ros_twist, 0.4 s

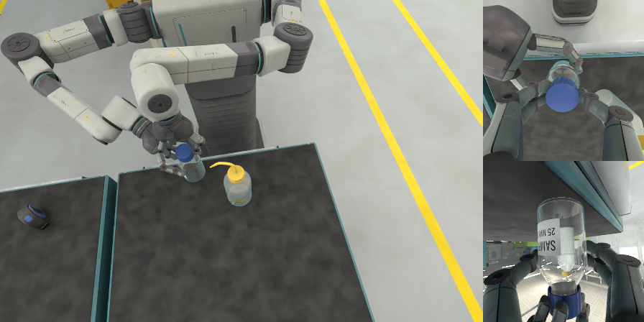R 574 -130 72, 58 69 -43, -76 65 0, 61, tips 0 -40 145, 12 37 146, -12 37 147. L 575 -127 135, 0 0 -100, 9 100 0, 37, tips 0 27 145, 12 -26 146, -12 -28 146. Camera 949 4 747, -46 3 -89, 15 99 -5

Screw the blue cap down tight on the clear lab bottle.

right_twist: {linear: {x: 0.000, y: 0.000, z: 0.000}, angular: {x: 0.00, y: 0.00, z: 0.00}}
right_gripper: {position: 0.046}
right_thumb: {thumb_x: 0.000, thumb_y: 0.000, thumb_z: 0.000}
right_index: {index_x: 0.000, index_y: 0.000, index_z: 0.000}
right_middle: {middle_x: 0.000, middle_y: 0.000, middle_z: 0.000}
left_twist: {linear: {x: 0.003, y: -0.001, z: -0.003}, angular: {x: 0.02, y: 0.01, z: -1.96}}
left_gripper: {position: 0.022}
left_thumb: {thumb_x: 0.000, thumb_y: 0.000, thumb_z: 0.000}
left_index: {index_x: 0.000, index_y: 0.000, index_z: 0.000}
left_middle: {middle_x: 0.000, middle_y: 0.000, middle_z: 0.000}
